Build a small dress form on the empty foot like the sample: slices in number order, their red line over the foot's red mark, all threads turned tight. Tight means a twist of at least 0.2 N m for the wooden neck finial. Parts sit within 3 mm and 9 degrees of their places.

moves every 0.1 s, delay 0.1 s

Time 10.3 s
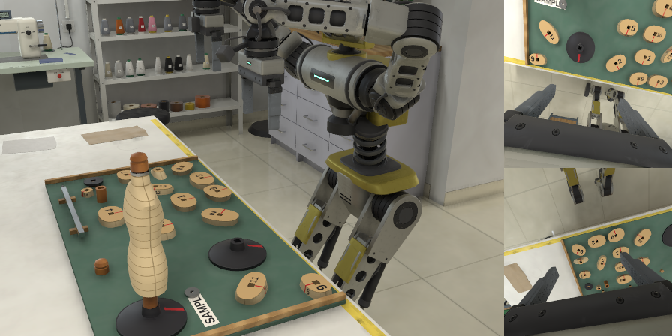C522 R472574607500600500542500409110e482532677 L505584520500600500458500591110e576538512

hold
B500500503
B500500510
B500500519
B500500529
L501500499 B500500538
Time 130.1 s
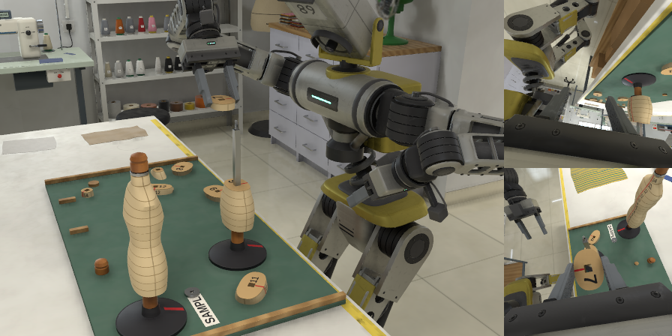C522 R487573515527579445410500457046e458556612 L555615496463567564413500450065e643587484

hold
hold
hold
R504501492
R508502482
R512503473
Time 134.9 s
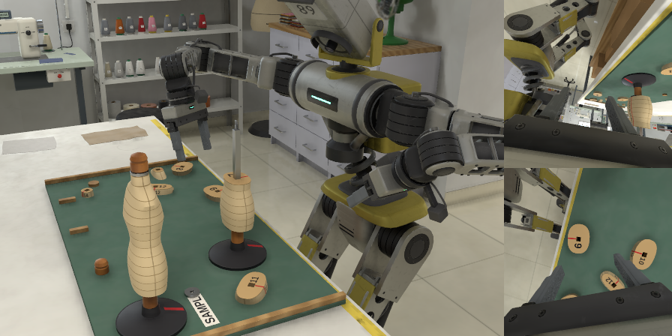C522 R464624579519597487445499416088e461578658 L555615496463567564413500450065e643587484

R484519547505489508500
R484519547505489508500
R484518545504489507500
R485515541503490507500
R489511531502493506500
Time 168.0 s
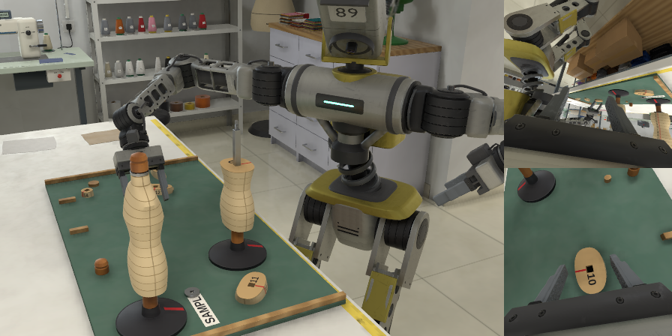C522 R439645549527579444410500457075e451586645 L593615500438567541445500417065e677587529

R500506501
hold
hold
R500500500500500500496
hold
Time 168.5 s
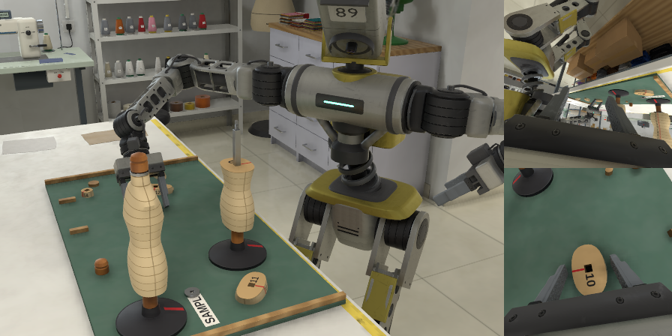C522 R439648549527579444410500456075e451586644 L593615500438567541445500417065e677587529

R500500500500500500496
hold
R500500500500500500496
hold
R500500500500500500496
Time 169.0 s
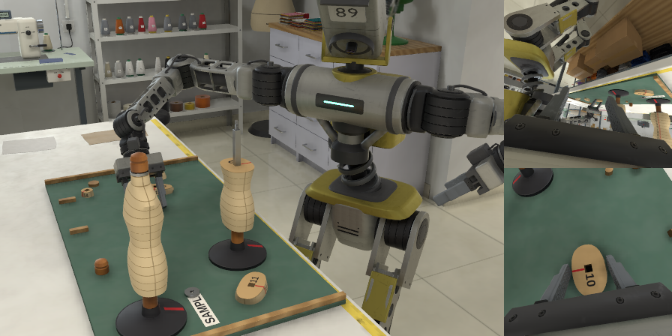C522 R439648549527579444410500456063e451586644 L593615500438567541445500417065e677587529

hold
R500500500500500500496
hold
R500498499500500500496
R502493498
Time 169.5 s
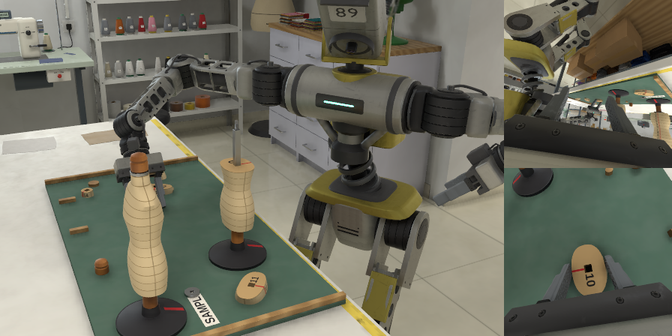C522 R439648549527579444410500456059e451586644 L593615500438567541445500417065e678587529

R505485496
R510473493
R515463489
R519459486
R522458484500500500500
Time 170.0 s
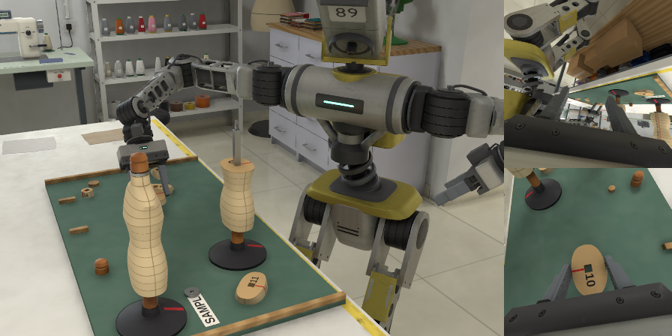C522 R443637546527579444410500457058e451586645 L593615500438567541445500417065e678587529

R523458483
R525459482
R526460482
R526461481
R526461481
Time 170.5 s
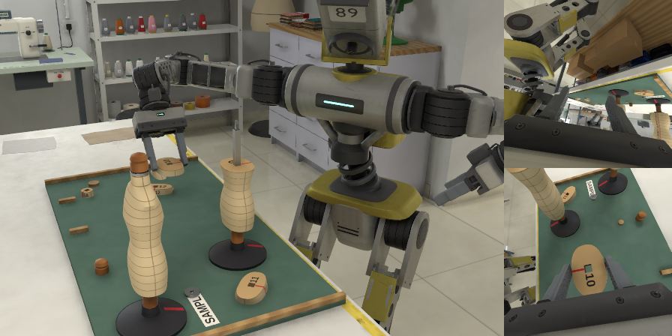C522 R457614537526579445410500457058e447584638 L593615500438567541445500417065e678587529

R527462480500501500500e488485473
R527462480
R527462480
R527462480
R526462481
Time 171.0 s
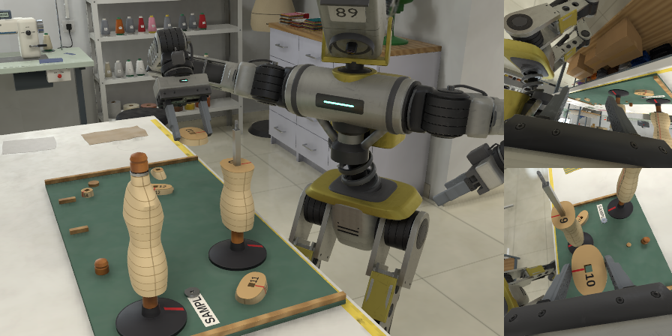C522 R472593527526579445410500457058e441575622 L593615500438567541445500417065e678587529

R525463482
R523466483e502473471
R518474487
R511483492
R505492496
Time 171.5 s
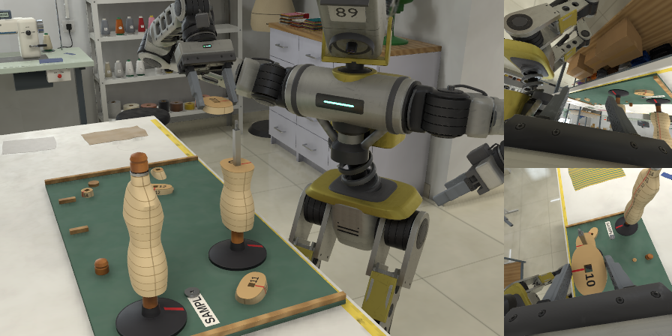C522 R485574518526579445410500457058e440562606 L593615500438567541445500417065e678587529

hold
hold
hold
hold
R504501492
R509501481
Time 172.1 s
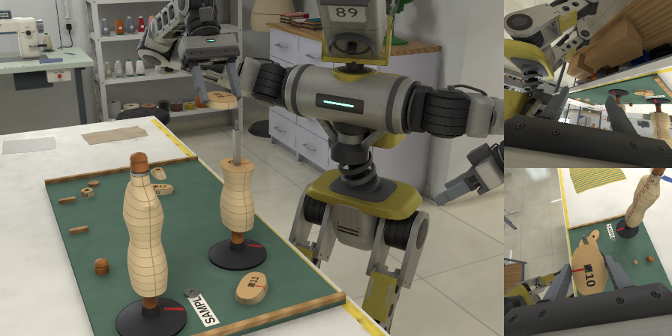C522 R486572517526579444410500457058e441561604 L593615500438567541445500417065e677587529

R514502470
R516503465
R513504471
R509506481
R504511491
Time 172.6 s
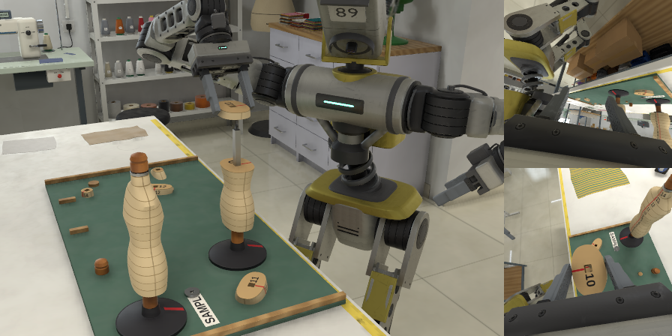C522 R493574503526579445410500457058e443557590 L593615500438567541445500417065e678587529

R501517497
R500525499
R500532500e495511505
R500538500e494513507
R499539500e495514504
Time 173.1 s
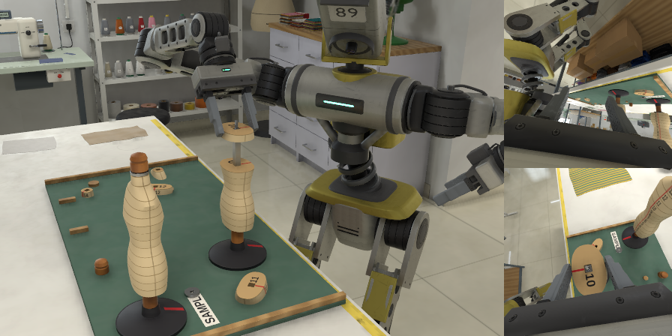C522 R494585500526579444410500457058e442560589 L593615500438567541445500417065e677587529

R499529500
R500516500
R500506501
hold
R500500500
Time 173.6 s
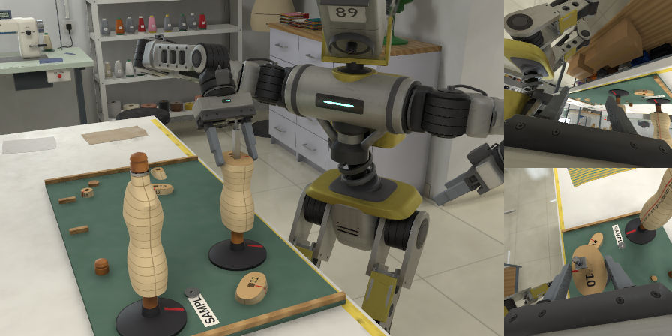C522 R494598500526579444410500457058e440565590 L593615500438567541445500417065e677587529

hold
R500500500500500500516 L499500500
L492502498
L483504495499499498500
R498498504 L471507491498497496500
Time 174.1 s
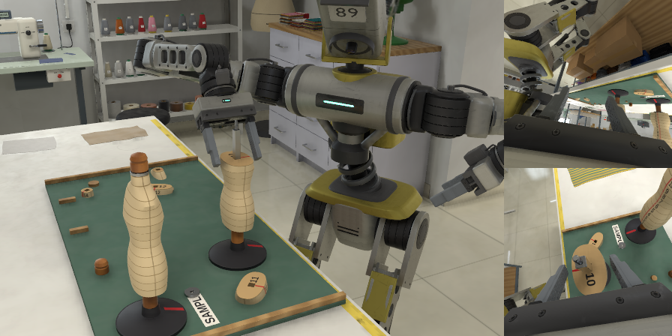C522 R494598500526579444410500457074e440565590 L591615500438567541445500417065e677587527

R495496509 L459510488497496496500
R491493517 L452512486496496495500
R488490525500499500500 L450512485496495494508
R485491531499497499500 L449511484496495494500
R482496535498494499500 L448511484496495494510
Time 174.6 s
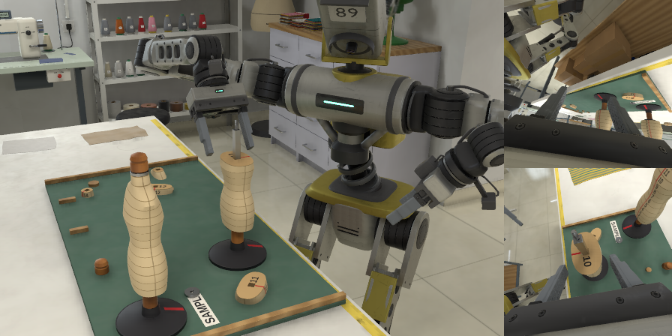C522 R489594509527579444410500456074e439567598 L567621492443575532451500413073e669584502

R479504537498491499500 L448512484496495494500
R477511539497487498500 L449513484496494494511e449499455
R475518538496485497500 L449513484497494494500e446497461
R475522536496485497500 L449512484497495494509e443497468
R475525534497484497500 L449512484496495494500e442497474
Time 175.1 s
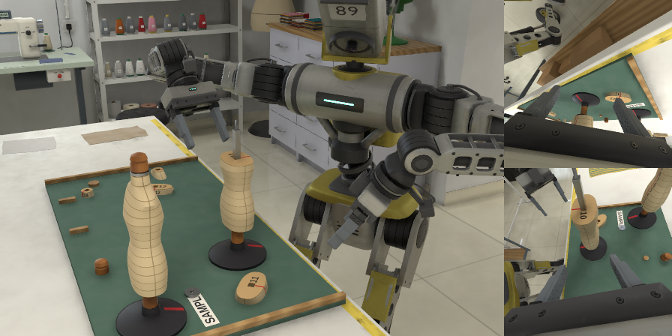C522 R477600529541574447421500439074e441578624 L539628483450583523459501409103e642584475

R476526533497484497500 L450512484496495494503
R477526533497485497500 L450512483497494493500
R478524531497486497500 L450512483497494493500
R483518523498489498500 L451512484497495494500
R489511514499493499500 L456511486497496494500
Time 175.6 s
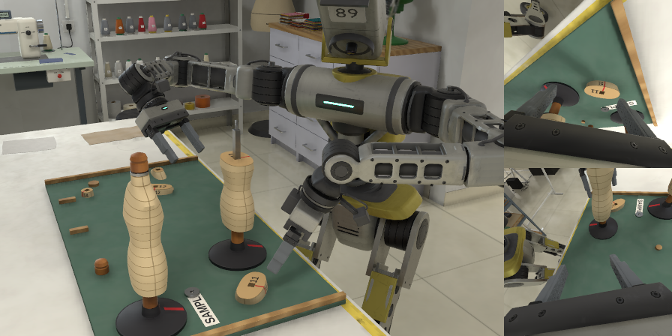C522 R465612545558568455439500421074e448584640 L515634475458589515467500406106e610583464

R495505507 L467508489498496495500
R499501502500499500500 L479505492
L490503495499499499500
hold
hold
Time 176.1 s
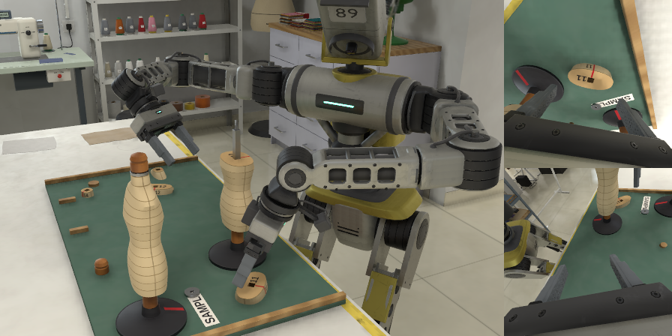C522 R462615549562567459444500417074e449585641 L499638470464593511471500404106e591583465

R500500500
L500501500
L501507500
L501514500500499500500
L501519499
L501521500
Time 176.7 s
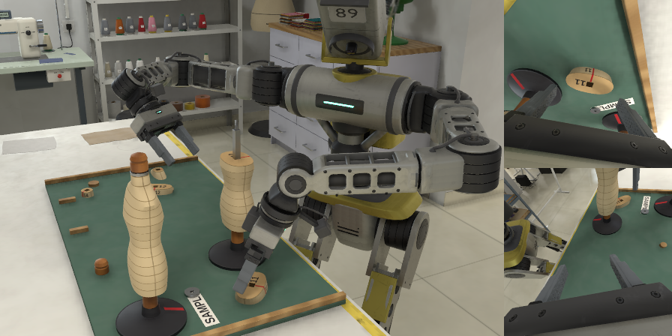C522 R462615549562567459444500417074e448585641 L499642470464593510472500404106e591585465

L500518500
L500512500
L500506500
hold
hold
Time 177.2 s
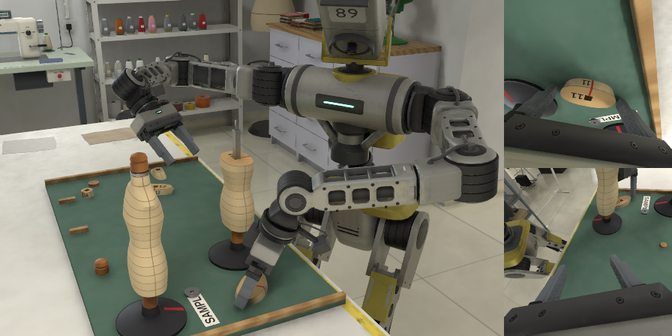C522 R462615549562567459444500417074e449585641 L499649470464593510472500404106e591589465

L500500500500500500460
L500500500500500500460
L500500500500500500460
L500500500500500500490
L501499500500500500490
L504493500500500500490e503492499
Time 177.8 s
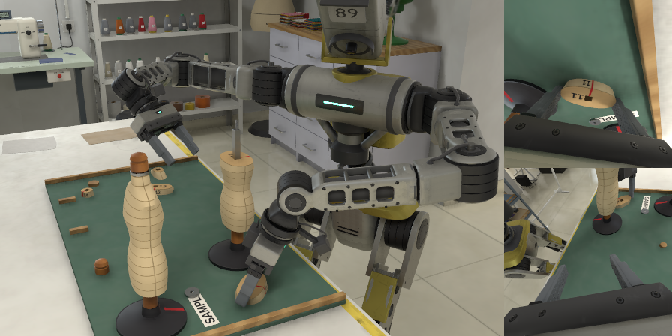C522 R462615549562567459444500417074e449585641 L499649470464593510472500404088e591589465

L509484501
L515471503
L520461506
L520454510500499500500
L518452515500497500500
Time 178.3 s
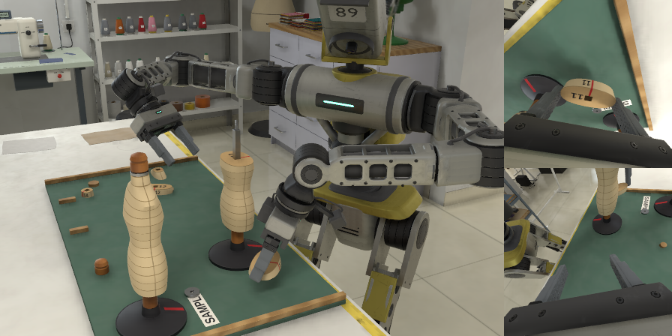C522 R462615549562567459444500417074e449584641 L507634472463593510473499404088e598582464

L515452519500492499500
L512452522501488499500
L508453525501485500500
L504453527500483500500e496467508
L499454528500482500500e489464511
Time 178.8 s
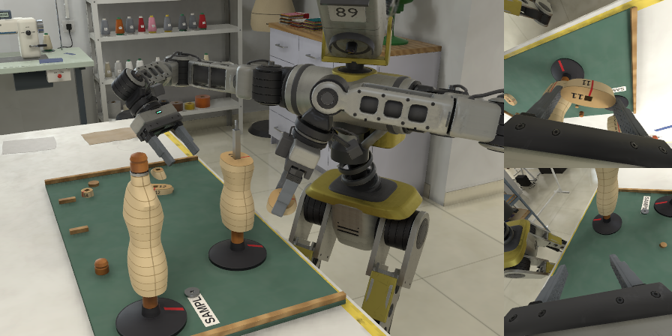C522 R462615549562567459444500417074e449584641 L513608484462593502493500400088e604568466

L495455529500482499500e483464514
L491456529500482500500e478464517
L487457529500482500500e475464521
L483460527501482500500
L480464523501483500500
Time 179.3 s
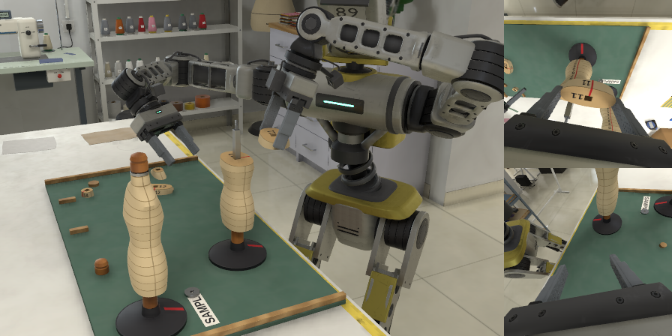C522 R462615549562567459444500417074e448584641 L508584499464593489527499404088e594548474

L483473516500488500500
L489484510500493501500
L495492504500496501500
L498498501
hold
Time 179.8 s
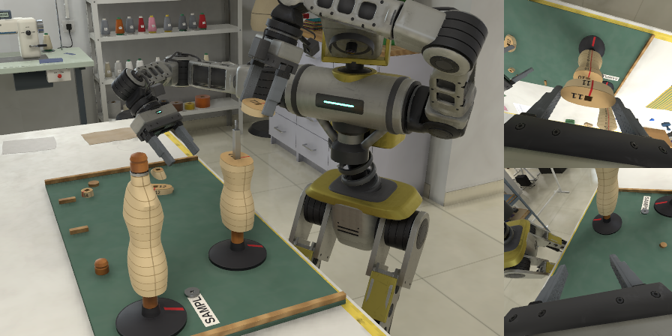C522 R462615549562567459444500417074e449585641 L502573506466593484543500410088e584538483

hold
L492501496
L483501492
L478503489
L479506490
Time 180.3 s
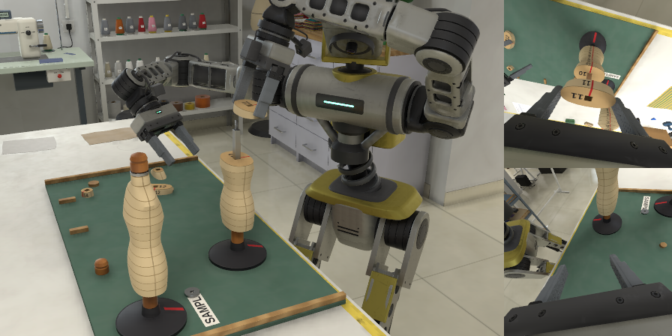C522 R462615549562567459444500417074e449585641 L497573503466593484543500410088e581539484

L486509494
L494514497
L499520499
L500526500
L500533500
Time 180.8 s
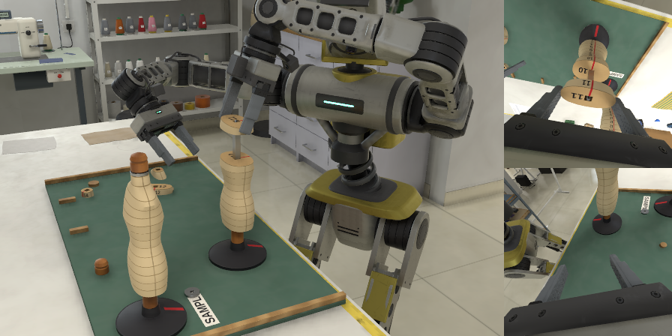C522 R462615549562567459444500417074e449585641 L492581501466593484543500410088e576543483

L500536500
L500527500
L500515500
hold
L500501500
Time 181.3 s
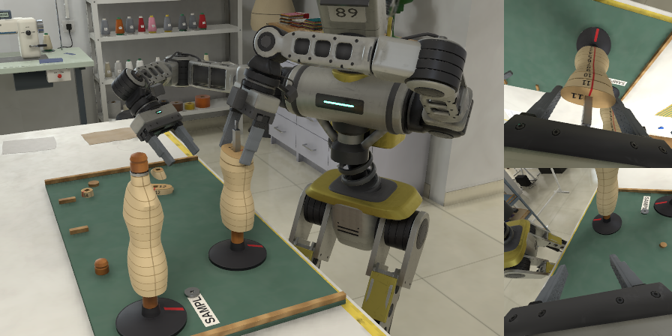C522 R462615549562567459444500417074e449585641 L492595501466593484543500410088e576548480

hold
hold
R497502504501502501500 L500500500500500500517
R494506508502504503500 L501500501
R492509511504508506500 L505498503
R490510514506511507500 L511495505
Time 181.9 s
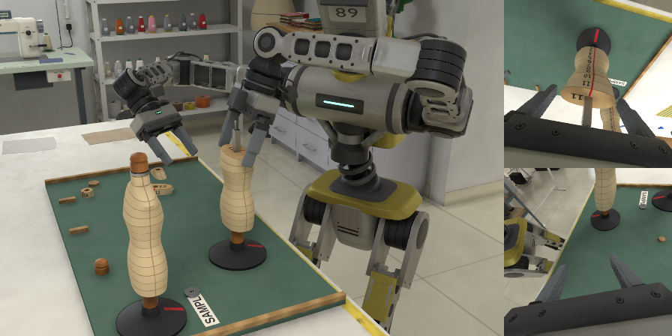C522 R460617551558570457441500420074e450585642 L492595501466593484543500410105e576548480

R489511515507513508500 L519491508
R489511515508514508500e512505514 L527489510500501500500e521489498
R489511514509514508500 L534491508499504501500
R489510514509514508504 L539494504498508503500
R490511514510514507500 L541501498499512505500
